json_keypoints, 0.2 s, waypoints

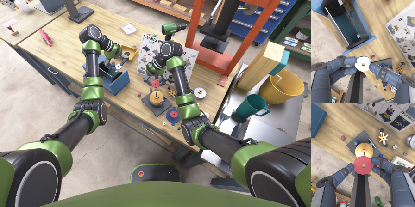R 573 -12 1127, 0 -2 -100, 11 -99 2, 38, tips 0 -28 145, 12 26 146, -12 27 146. L 686 201 1139, 0 0 -100, 31 -95 0, 24, tips 0 21 128, 12 -20 131, -12 -21 131. Base. Camera 99 0 1802, 46 -1 -89, -2 -100 0
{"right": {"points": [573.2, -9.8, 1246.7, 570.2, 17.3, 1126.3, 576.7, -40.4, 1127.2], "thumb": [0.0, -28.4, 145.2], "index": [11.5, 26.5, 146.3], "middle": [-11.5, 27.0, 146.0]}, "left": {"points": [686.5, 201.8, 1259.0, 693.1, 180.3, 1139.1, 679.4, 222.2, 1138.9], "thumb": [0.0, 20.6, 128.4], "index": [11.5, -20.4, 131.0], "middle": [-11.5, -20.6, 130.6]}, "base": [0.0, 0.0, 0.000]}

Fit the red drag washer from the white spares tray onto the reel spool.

{"right": {"points": [570.1, -26.5, 1227.7, 567.5, 3.6, 1109.5, 571.6, -39.4, 1106.4], "thumb": [0.0, -13.3, 140.8], "index": [11.5, 15.1, 143.4], "middle": [-11.5, 13.5, 142.3]}, "left": {"points": [686.9, 201.7, 1259.2, 691.0, 187.3, 1139.3, 682.0, 215.0, 1139.1], "thumb": [0.0, 13.3, 125.0], "index": [11.5, -14.8, 128.5], "middle": [-11.5, -14.6, 128.4]}, "base": [0.1, 0.1, 0.000]}
